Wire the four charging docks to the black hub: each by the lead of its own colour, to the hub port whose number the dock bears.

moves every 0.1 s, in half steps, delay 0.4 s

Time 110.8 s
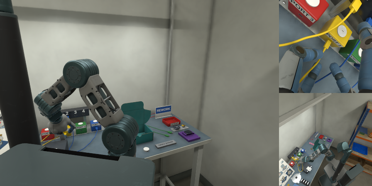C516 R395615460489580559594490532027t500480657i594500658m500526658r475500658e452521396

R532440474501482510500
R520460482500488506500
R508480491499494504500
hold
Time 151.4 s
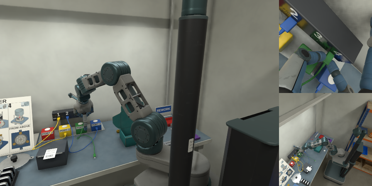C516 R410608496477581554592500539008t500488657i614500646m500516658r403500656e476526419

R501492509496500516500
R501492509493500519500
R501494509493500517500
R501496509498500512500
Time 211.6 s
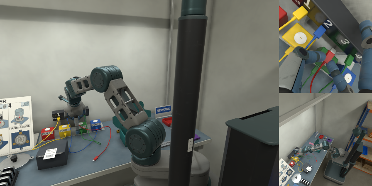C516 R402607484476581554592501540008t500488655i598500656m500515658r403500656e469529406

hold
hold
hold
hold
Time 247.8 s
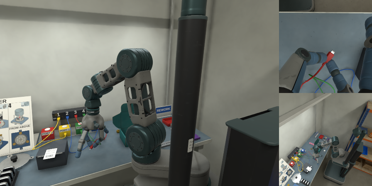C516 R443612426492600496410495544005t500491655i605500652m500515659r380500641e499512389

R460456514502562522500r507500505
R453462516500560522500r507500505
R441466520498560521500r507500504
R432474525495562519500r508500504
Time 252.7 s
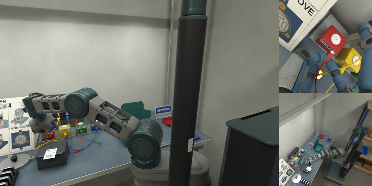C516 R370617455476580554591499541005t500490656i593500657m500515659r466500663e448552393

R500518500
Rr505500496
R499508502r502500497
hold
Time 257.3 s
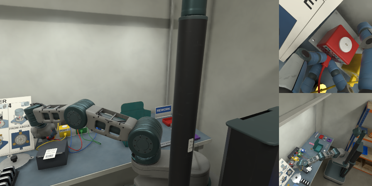C516 R367626460477581554592499540005t500491656i593500657m500515659r476500657e444562397

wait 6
R499502502
R499504502
R499504502
R497504501
R496504505
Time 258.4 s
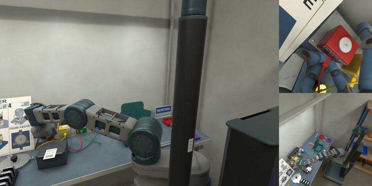C516 R367626460477581554592499540005t500491656i593500657m500515659r476500657e444562397

R495502509
R494500510
R495500513
hold
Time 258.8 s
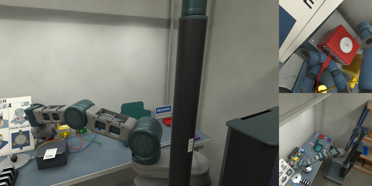C516 R367627460477581554592499540005t500491656i593500657m500515659r476500657e444563397

hold
Rr500500501
hold
hold
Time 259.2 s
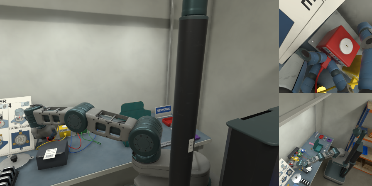C516 R367627461478581554592499540005t500490656i593500657m500515659r476500657e443567399

hold
hold
hold
hold
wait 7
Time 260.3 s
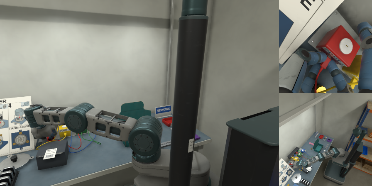C516 R367627461478581554592499540005t500490656i593500657m500515659r476500658e443567399

hold
hold
hold
hold
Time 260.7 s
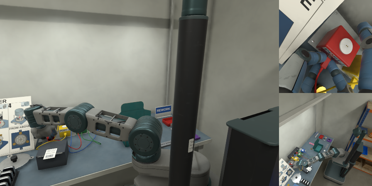C516 R367627461478581554592499540005t500490656i593500657m500515659r476500658e443567399

hold
hold
hold
hold
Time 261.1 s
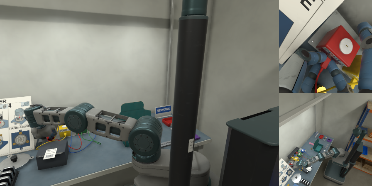C516 R367627461478581554592499540005t500490656i593500657m500515659r476500658e443567399

hold
hold
hold
hold
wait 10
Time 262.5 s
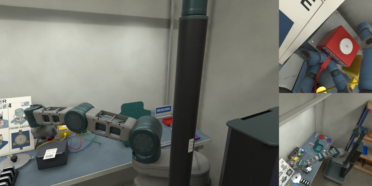C516 R367627461478581554592499540005t500490656i593500657m500515659r476500658e443567399

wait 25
R496500511
hold
hold
hold
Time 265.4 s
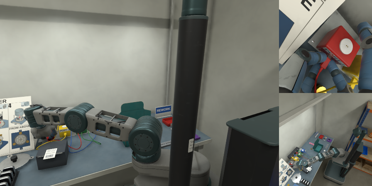C516 R367627461478581554592499540005t500490656i593500657m500515659r476500658e443567399

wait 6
R498500506
R500500500
hold
R500500500
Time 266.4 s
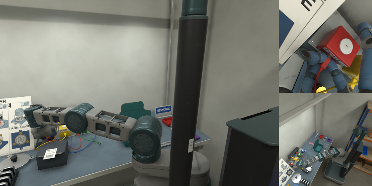C516 R367627461478581554592499540005t500490656i593500657m500515659r476500658e443567399

hold
hold
hold
hold
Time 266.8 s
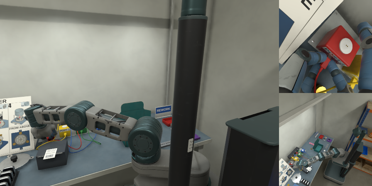C516 R367627461477581554592499540005t500490656i593500657m500515659r476500658e444564398

Rt500524484m500454459
Rt500492500m500493494
Rt500488499m500509499
Rt500486498
Rm500510500
Rt500497501m500513502
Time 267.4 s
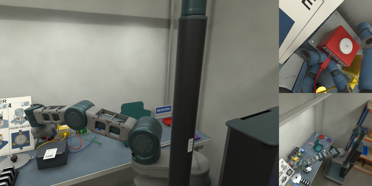C516 R367627460477581554592499540006t500490656i593500657m500515659r476500658e444564398

Rt500506503m500503502
R502500501t500506502m500498501
hold
Rm500495499
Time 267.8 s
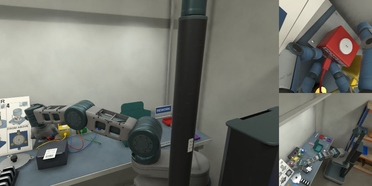C516 R367627461477581554592499540027t500476655i593500657m500523657r476500658e444564398

Rm500496499
Rm500499499
hold
R501498498e500502494
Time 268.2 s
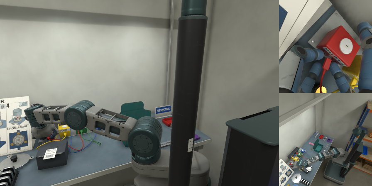C516 R367627460477581554592499540022t500482657i593500657m500523658r476500658e444564398

R503498497
R501498496
hold
hold
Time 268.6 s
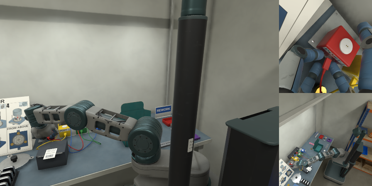C516 R367627461477581554592499540021t500482657i593500657m500522658r476500658e444564397

hold
R503498497
R504498495
R503498493
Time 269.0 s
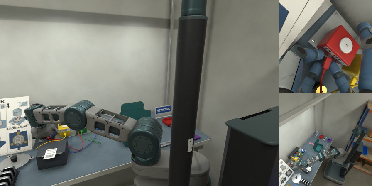C516 R367627460477581554592499540021t500482657i593500657m500522657r476500658e444564397

R503500493
hold
hold
hold
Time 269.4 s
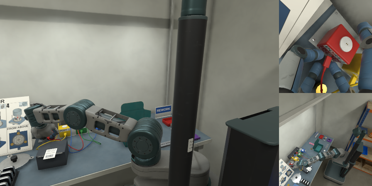C516 R367627459477581554592499540021t500482657i593500657m500522657r476500658e444562396

Rt500507501m500491500
Rt500516496m500487497
Rm500486497
Rt500513494m500484494
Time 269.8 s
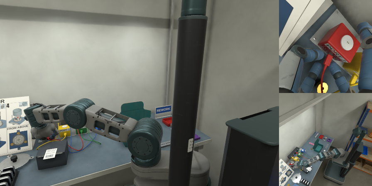C516 R368627459477581554592499540021t500482657i593500657m500522657r476500658e444561395

Rt500519490m500482492
Rt500523487
hold
R502500501t500518489m500478489
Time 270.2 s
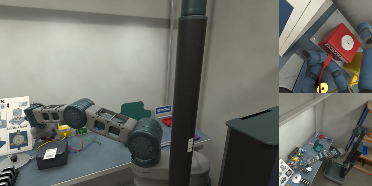C516 R368627459477581554592499540008t500491656i593500657m500518659r476500658e444561395

R504500501m500475487
Rt500515490
hold
hold
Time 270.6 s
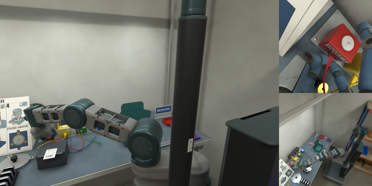C516 R367627458477581554591499540006t500497655i593500657m500522661r476500658e444561395

Rt500493502m500501500
Rt500490503m500501500
Rt500488503m500501500
Rm500499500
Rt500501499m500499500
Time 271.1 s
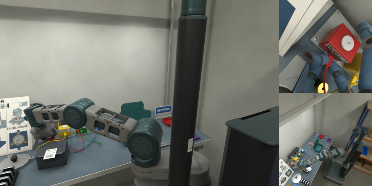C516 R367627458477581554591499540006t500496655i593500657m500522661r476500658e445561395

Rt500505499
Rt500506499
hold
hold
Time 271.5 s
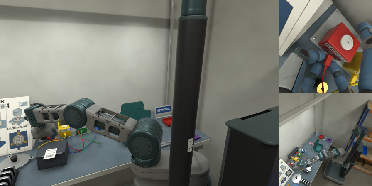C516 R368627459477581554592499540019t500484658i593500657m500522661r476500658e445561395

hold
Rm500479490
hold
Rm500479489
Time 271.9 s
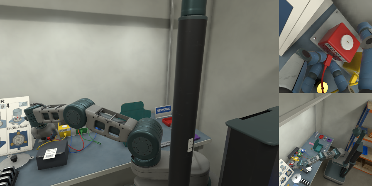C516 R368627459477581554592499540013t500490657i593500657m500522661r476500658e445561395

Rt500505497m500480488
Rt500510494m500480488
Rt500516491m500480488
Rt500521488m500480488
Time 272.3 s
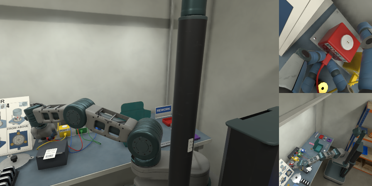C516 R368627459477581554592499540008t500486659i593500657m500513657r476500658e445561395

Rt500524486
hold
hold
hold
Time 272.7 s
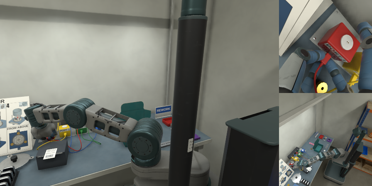C516 R368627459477581554592499540007t500486659i593500657m500512656r476500658e445561395

hold
R500500500
R499502502
R497502503
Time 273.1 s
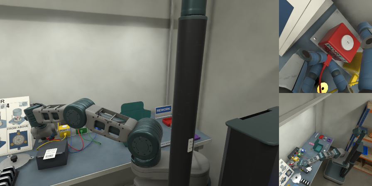C516 R368627459477581554592499540007t500491656i593500657m500517659r476500658e445561395

R495502507
R496502509
R496500511
R496498511
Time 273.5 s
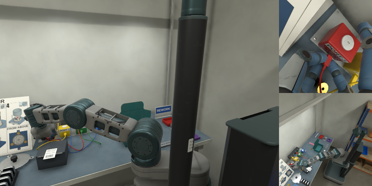C516 R367627459477581554592499540007t500492656i593500657m500517659r476500658e444562396

R498498512
R498496512500500506500
R499496513496500511500
R500498511496500509500
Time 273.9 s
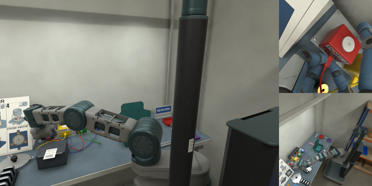C516 R367627459478581554592499540006t500494655i593500657m500519660r476500658e444564396

R500504511
R498506512503500497500
R498506512505500491500
R498506512505500491500t500493505
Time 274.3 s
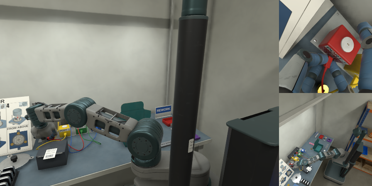C516 R367627459474581552591503540006t500495654i593500657m500520660r476500658e445560396

R498504510505502493500t500489507
R502500507t500486508
R497496501t500494503e503500508
R497492503499500502500t500500499e509470510
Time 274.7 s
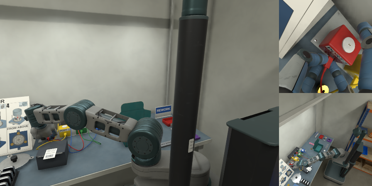C516 R366628459477581554591498541007t500494655i593500657m500519660r476500658e443565397

R500494506498500506500t500508494e511452511
R500494506496500509500t500515489
R502496505496500511500t500517488
R504500506496500509500t500510495
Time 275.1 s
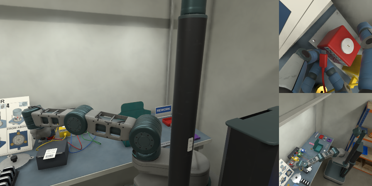C516 R367627460479581555592496540000t500482662i593500657m500495647r476500658e443569399

R501504503t500507498
R497506503501500496500t500506499
R497506501504500489500
R499506504504502489500t500509497
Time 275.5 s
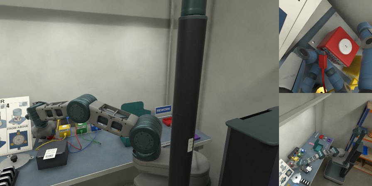C516 R367627461474581553591503540000t500485658i593500657m500495646r476500658e446558401

R501504503503502493500t500511495e485578488
R502500505503500499500t500515493e495518496
R503498503501500503500t500511495e507462505
R505498504499502504500t500507497e509460505
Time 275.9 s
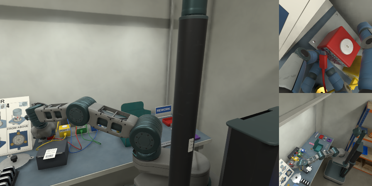C516 R366627460477581554591498541000t500485659i593500657m500495646r476500658e444565400

R503498503t500505497e503484503
hold
hold
Rt500507497
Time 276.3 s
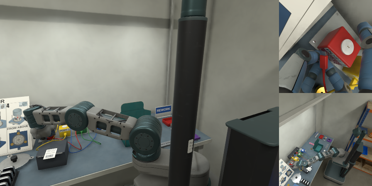C516 R366627460477581554591498541000t500486659i593500657m500496647r476500658e444565399

Rt500510495
R503496497t500507497
R507490488t500506497
R512484481
R512478479t500505498
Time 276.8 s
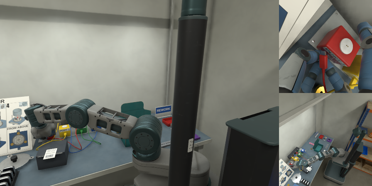C516 R367627460477581554592499540000t500485659i593500657m500495646r476500658e444563400

R512470481
R514462482
R515452484t500506497
R515442489t500505497
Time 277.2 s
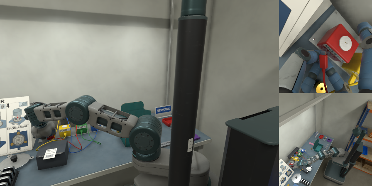C516 R368625458477581554592499540000t500485659i593500657m500495646r476500658e446558399

R514438491
R513436490t500504498
R513438490
R512440492
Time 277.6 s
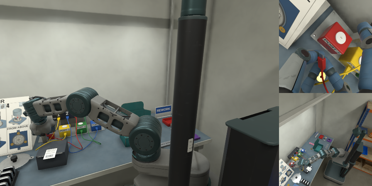C516 R371616454477581554592499540000t500485659i593500657m500495646r476500658e449547395

R511448494
R508462495
R503480497
hold
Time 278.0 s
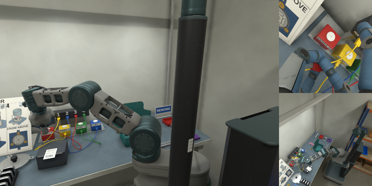C516 R374602452477581554592499540000t500484659i593500657m500494646r476500658e452541393

hold
hold
Rr504500500
hold
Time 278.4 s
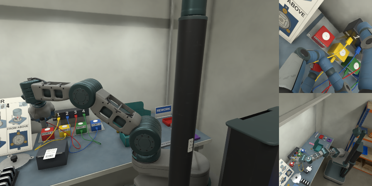C516 R375595451477581554592499540000t500484659i593500657m500494646r476500658e453541392

hold
Rr505500499
Rr506500499
Rr507500498
